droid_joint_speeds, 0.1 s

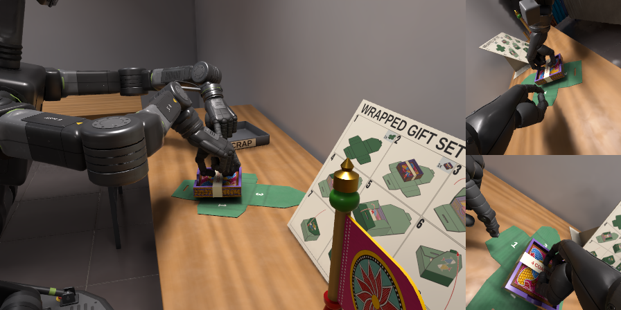R joints 106 51 -89 119 54 -90 88, 543 -217 802, -1 0 -100, 93 -36 -1, 6, tips 17 32 106, 18 62 107, 6 44 66, -10 42 59, -22 41 53. L joints 98 19 -76 73 105 -64 -37, 592 -40 819, 1 -9 -100, -8 99 -9, 0, tips 33 -78 95, 29 -110 122, 6 -40 64, -10 -38 58, -22 -37 55. Torso joints 128. Base. Camera 299 -1102 1211, 28 89 -35, 95 -31 -2

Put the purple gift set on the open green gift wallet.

[-0.03, -0.13, 0.01, -0.16, -0.01, -0.14, 0.19, 0.96, 0.000, 0.000, 0.000, 0.000, 0.000, 0.000, 0.000, 0.000, 0.000, 0.000, 0.000, 0.000, 0.009, -0.004, 0.008, 0.00, 0.00, 0.00, 0.00, 0.00, 0.00, 0.00, 1.00, 0.000, 0.000, 0.000, 0.000, 0.000, 0.000, 0.000, 0.000, 0.000, 0.000, 0.000, 0.000, 0.000, 0.000, 0.000, 0.000, 0.000, 0.000, 0.00]
